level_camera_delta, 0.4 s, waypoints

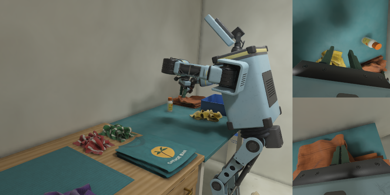R 383 524 2239, -45 82 36, 62 0 78, 4. L 285 387 1692, -8 99 13, -26 -15 95, 46. Base. Camera 1381, 0 24 97, 100 -2 0

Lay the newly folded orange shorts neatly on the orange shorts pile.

R515502507496509504496 L500500500 B500500500
